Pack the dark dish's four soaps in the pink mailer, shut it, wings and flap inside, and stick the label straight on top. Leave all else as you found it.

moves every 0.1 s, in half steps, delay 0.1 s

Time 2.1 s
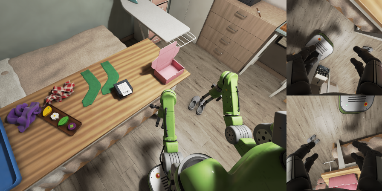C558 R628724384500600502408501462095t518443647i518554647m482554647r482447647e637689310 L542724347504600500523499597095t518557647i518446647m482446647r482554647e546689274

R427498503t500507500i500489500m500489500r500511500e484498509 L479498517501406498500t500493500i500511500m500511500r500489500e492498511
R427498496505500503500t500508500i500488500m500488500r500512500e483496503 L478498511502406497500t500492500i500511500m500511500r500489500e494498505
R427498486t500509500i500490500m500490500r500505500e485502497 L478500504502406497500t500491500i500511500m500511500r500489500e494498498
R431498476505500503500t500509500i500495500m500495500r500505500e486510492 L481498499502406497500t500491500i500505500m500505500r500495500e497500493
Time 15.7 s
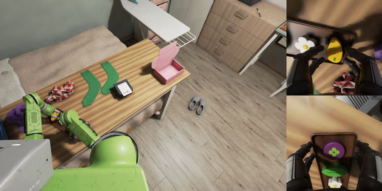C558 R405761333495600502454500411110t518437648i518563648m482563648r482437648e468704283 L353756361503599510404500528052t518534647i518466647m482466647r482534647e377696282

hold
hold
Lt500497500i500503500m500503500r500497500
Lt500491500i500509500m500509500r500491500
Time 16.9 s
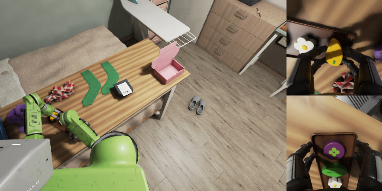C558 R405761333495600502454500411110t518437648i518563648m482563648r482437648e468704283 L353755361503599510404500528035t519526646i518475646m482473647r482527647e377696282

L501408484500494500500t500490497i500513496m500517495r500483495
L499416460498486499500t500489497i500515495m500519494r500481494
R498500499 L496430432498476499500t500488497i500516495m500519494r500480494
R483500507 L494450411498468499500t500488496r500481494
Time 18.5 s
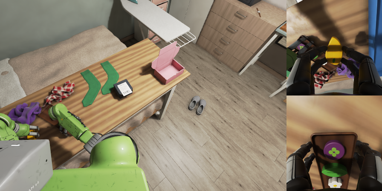C558 R387761342495600502454500411110t519437648i518563648m482563648r482437648e452699294 L349724314497599510405500468035t519526646i518475646m482474646r482526646e388692247

R503498500t500503501i500495501m500495501r500505501
R503494500t500499500i500501500m500501500r500499500
R503476500t500499500i500501500m500501500r500499500
R503454500t500499500i500502500m500502500r500498500
R503442500t500497500i500502500
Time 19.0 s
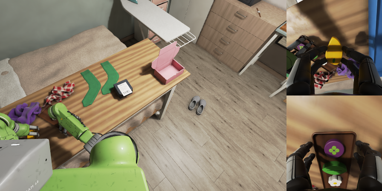C558 R387757342495600503454500411113t519435648i518564648m482564648r482435647e452698294 L348724314497599510405500468035t519526646i518475646m482474646r482526646e388692247

R501444498m500502500r500498500
R501466498t500497499i500502499m500502499
R501488498m500502499r500498499
hold
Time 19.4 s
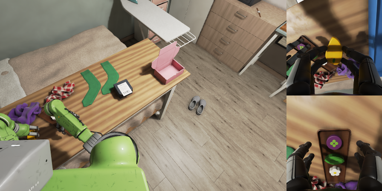C558 R387749342495600503454500411119t519432647i518567647m482567647r482433647e452695295 L349724314497599510405500468035t519526646i518475646m482474646r482526646e388692247

Ri500501500
R503498500500502500500t500504500i500498500m500498500r500502500
R499498502500514500500t500510500i500492500m500492500r500508500
R492496504500528500500t500512500i500488500m500488500r500512500
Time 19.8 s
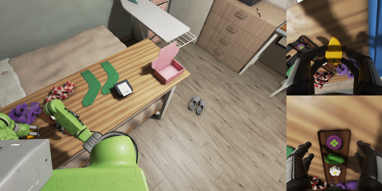C558 R387748342495600503453500412117t519434647i518566647m482566647r482433647e452695295 L349724314497599510405500468035t519526646i518475646m482474646r482526646e388692247

R487496505502540501500t500509500i500489500m500489500r500512500
R484496506503550502500t500506500i500489500m500489500r500512500
R483496507503554502500t500504500i500489500m500488500r500512500
R481494509500556503500t500505500i500489500m500488500r500512500
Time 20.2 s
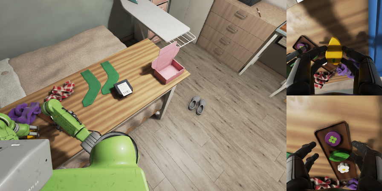C558 R384748344496600505427501432090t518446647i518552647m482552647r482449647e449695296 L349724314497599510405500468035t519526646i518475646m482474646r482526646e388692247

R481494509500558503500t500506500i500489500m500488500r500512500
R481496509503558502500t500508500i500488500m500488500r500512500
R481496509503558502500t500509500i500495500m500495500r500505500
R481494509503558502500t500509500i500495500m500495500r500505500
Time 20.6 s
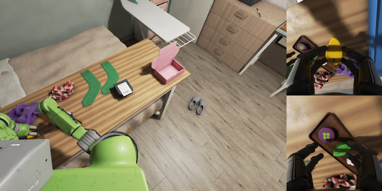C558 R379747346498600508405500469069t518454647i518538647m482537647r482463647e445694298 L349724314497599510405500468035t519526646i518475646m482474646r482526646e388692247

R483494507502558504500t500509500i500496500
R483494507500556503500t500501500i500495500m500495500r500504500
R481494509502556501500t500505499i500488498m500489498r500511498
R481494509503556502500t500504500i500499500m500499500r500501500
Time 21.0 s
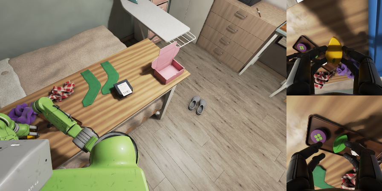C558 R375746349500600509401499513056t518462647i518534647m482533647r482467647e440691300 L349724314497599510405500468035t519526646i518475646m482474646r482526646e388692247

R484496509503552502500t500507499i500495499m500495499r500505499
R485496507502544504500t500501500i500505501m500505501r500495501
R490496503500534503500
R496496502502524501500 Li501517495m501519494r501482495
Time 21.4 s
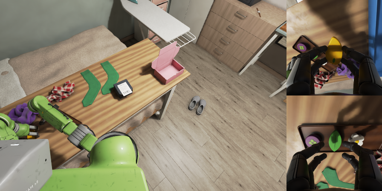C558 R371746350503599510412498547048t518467646i518531646m482531646r482469646e434688302 L348724314497599510405500468035t519526646i518475646m482474646r482526646e388692247

R499496502502512501500i500502500 Li501517495m501519494r501482495
Li501517495m501519494r501482495
Lt499488496i501517495m501519494r501482494
R504500498500500500500 Li501517495m501519494r501482494
R503502500 Li501517495m501519494r501482494
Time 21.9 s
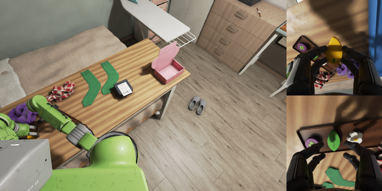C558 R370745351503599511416497554052t518466646i518534647m482533647r482467647e433687303 L349724314497599510405500468035t519526646i518475646m482474646r482526646e388692247

R503520500500498500500 Li501517495m501519494r501482495
R503538500500496500500 Li501517495m501519494r501482495
R504544498 Li501517495m501519494r501482495
R503540500500498503500 Li501517495m501519494r501482494
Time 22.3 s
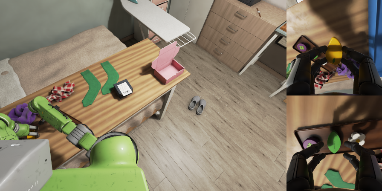C558 R370750351504599510415498553052t518466646i518534647m482533647r482467647e433688303 L349724314497599510405500468035t518526646i518475646m482474646r482526646e388692247

R503536500 Li501517495m501519494r501482494
R504530498 Li501517495m501519494r501482494
R504516498500500500500 Li501517495m501519494r501482495
Li501517495m501519494r501482495
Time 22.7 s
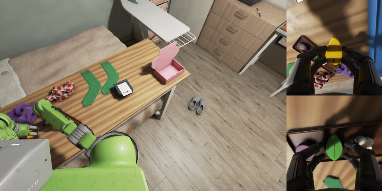C558 R370758351503599510415497553052t518466646i518534647m482533647r482467647e433689303 L349724314497599510405500468035t518526646i518475646m482474646r482526646e388692247

Li501517495m501519494r501482495
Li501517495m501519494r501482494
Li501517495m501519494r501482494
Li501517495m501519494r501482494
Rt500505500i500494500m500494500r500506500 Li501517495m501519494r501482495
Rt500511500i500489500m500488500r500511500 Li501517495m501519494r501482495
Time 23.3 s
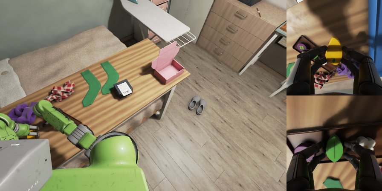C558 R370759351503599510415497553052t518466646i518534647m482533647r482467647e433689303 L349724314497599510405500468035t518526646i518475646m482474646r482526646e388692247

Rt500512500i500488500r500512500 Li501517495m501519494r501482495
Rt500503500i500495499m500495499r500505499 Li501517495m501519494r501482494
Rt500505498i500490497m500490497r500509497 Li501517495m501519494r501482494
R503500500t500510496i500482494m500482494r500517494 Li501517495m501519494r501482494
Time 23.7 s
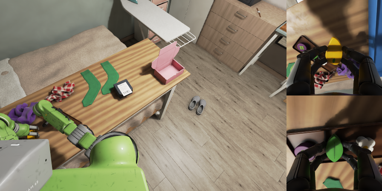C558 R370759351503599510415497553037t519474647i518527647m482526647r482474647e433689303 L349724314497599510405500468035t518526646i518475646m482474646r482526646e388692247

R503484500t500513495i500481493m500481493r500519493 Li501517495m501519494r501482495
R503454500t500512496 Li501517495m501519494r501482495
R504428498i500482494 Li501517495m501519494r501482494
R510412497500498500500 Li501517495m501519494r501482494
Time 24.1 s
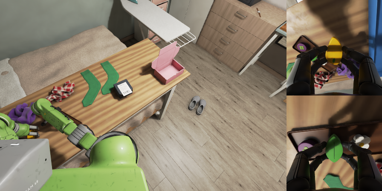C558 R370753351503599510415497553035t519474646i518525646m482524646r482475646e434689303 L348724314497599510405500468035t518526646i518475646m482474646r482526646e388692247

R528414498500490500500
R559426500500480497500 Li501517495m501519494r501482495
R584446498500472497500 Li501517495m501519494r501482495
R599466498500466497500 Li501517495m501519494r501482494
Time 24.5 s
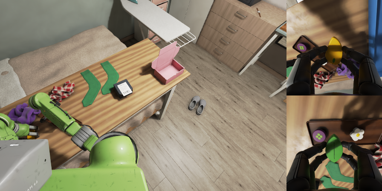C558 R379736351501599511410496543035t519474646i518525646m482524646r482475646e438689301 L348724314497599510405500468035t518526646i518475646m482474646r482526646e388692247

R606478498498462496500 L515498503
R609480498499462494500 L534498514
R609482498499464494500 L552498524i501517495m501519494r501482495
R606482498498464496500 L568498533i501517495m501519494r501482495
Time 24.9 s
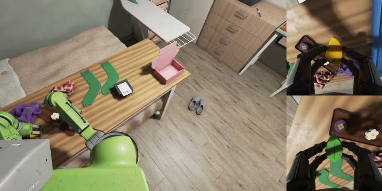C558 R401731351499599512401497517035t519474646i518525646m482524646r482475646e454694296 L353724316497599510405500468035t518526646i518475646m482474646r482526646e388692247

R608482500498462496500 L577498537i501517495m501519494r501482495
R609482498501462496500 L580498539i501517495m501519494r501482494
R604482497501462496500 L579498538
R599482498498464496500 L572498533
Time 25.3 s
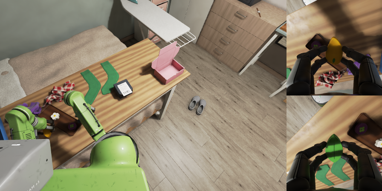C558 R424727350497599511401498489035t519474646i518525646m482524646r482475646e469695289 L370724324496599510405500468035t518526646i518475646m482474646r482526646e390693249

R584486498498470496500 L558498526
R566490497500478497500 L542498520
R540492499500486497500 L526498511
R518496498
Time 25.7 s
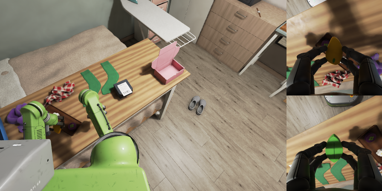C558 R440724350496599510405499469035t519474646i518525646m482524646r482475646e478693283 L381724330496599510405499468035t518526646i518475646m482474646r482526646e391694254

R504500498 L501498498500500500500
hold
hold
hold
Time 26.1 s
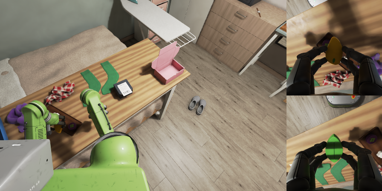C558 R441724350496599510405500468035t519474646i518525646m482524646r482475646e479692283 L382724330496599510405500468035t518526646i518475646m482474646r482526646e392694254

hold
B500498500
B501494501
B501490502
B501486503
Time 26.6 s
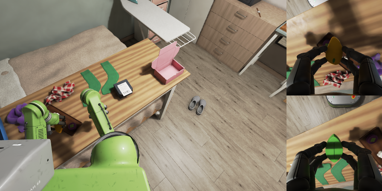C558 R442724351497599510405500468035t519474646i518525646m482524646r482475646e480692283 L382724330496599510405500468035t518526646i518475646m482474646r482526646e393694255

B502482504
B503477505
B503473505
B503470506
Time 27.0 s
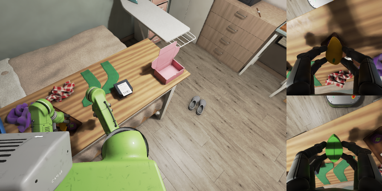C558 R448724354497599510406500467035t519474646i518525646m482524646r482475646e486692287 L389724333496599510406500467035t518526646i518475646m482474646r482526646e399694257

B503467507
B504463508
B505459508
B505456509
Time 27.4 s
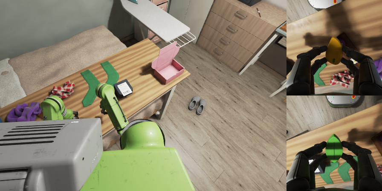C558 R459724361496599510406500465035t519474646i518525646m482524646r482475646e498692294 L401724338496599510406500465035t518526646i518475646m482474646r482526646e412694262

B505453510
B505449510
B506447510
B506444511
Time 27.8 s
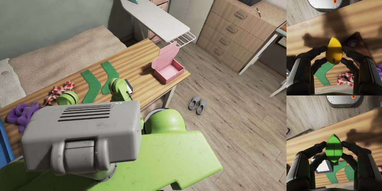C558 R475724370496599509408500462035t519474646i518525646m482524646r482475646e515692304 L417724346496599509407500462035t518526646i518475646m482474646r482526646e430694270

B506442512
B507440513
B507437513
B507436513
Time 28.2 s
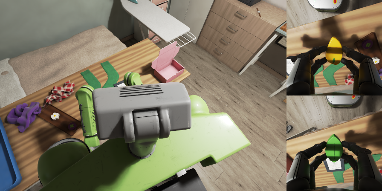C558 R493724382496599509409500458035t519474646i518525646m482524646r482475646e535692317 L436724356495599509409500459035t518526646i518475646m482474646r482526646e451694280

B508434513
B508434513
B508432514
B508432514
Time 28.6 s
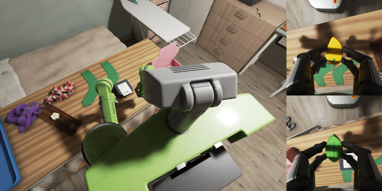C558 R514724397495599509411500455035t519474646i518525646m482524646r482475646e558692333 L458724368495599509411500455035t518526646i518475646m482474646r482526646e476694293

B508431514
B507431514
Rm501483494r501519494 B507431514
B508431514
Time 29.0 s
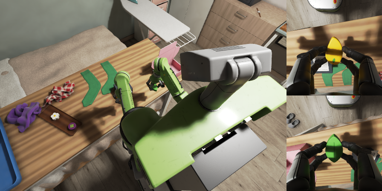C558 R534724412495599509413500451035t519474646i518525646m482524646r482475646e581692351 L480724382495599509413500451035t518526646i518475646m482474646r482526646e500694307

B508431514
L500500500 B508432514
B508433514
B507435513
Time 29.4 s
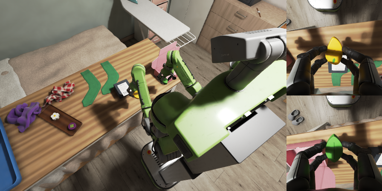C558 R554724429494599509415500447035t519474646i518525646m482524646r482475646e603692370 L501724396494599509415499447035t518526646i518475646m482474646r482526646e525694322

B507436513
B507437513
B507439512
B506442511
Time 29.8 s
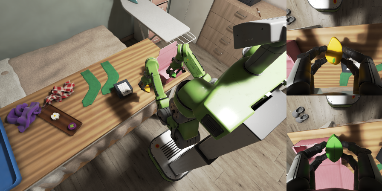C558 R571724445494599508417500444035t519474646i518525646m482524646r482475646e623692388 L519724410494599508417499444035t518526646i518475646m482474646r482526646e547694338

B506444512
B506446511
B506449510
B506452510
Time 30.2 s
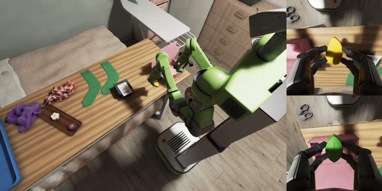C558 R584724458494599508419500442035t519474646i518525646m482524646r482475646e640692405 L534724421493599508419499442035t518526646i518475646m482474646r482526646e565694352

B505455509
B504458508
B504462508
B504466507
